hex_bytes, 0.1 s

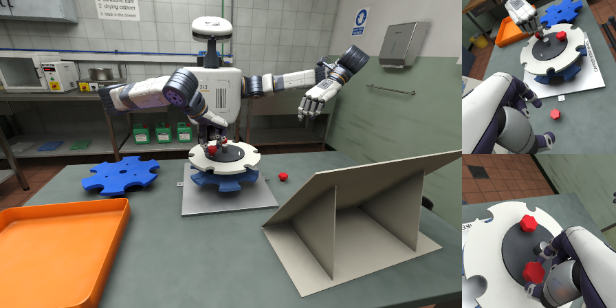R -55 274 617, 0 100 0, 74 0 67, 16, tips 15 25 124, 14 69 125, 7 43 64, -10 41 57, -21 40 52. L 279 196 723, -9 98 15, 87 0 50, 26, tips 15 -19 124, 15 -75 125, 7 -44 74, -10 -40 66, -21 -39 60. Base. Camera 420, 1 44 90, 100 -3 0

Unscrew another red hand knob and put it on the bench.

8067FA7BE7F5800794FBA800800800800800800800800800800800800800800800800800800800800800BAB800800800800800800800800800800800800800800800800800800
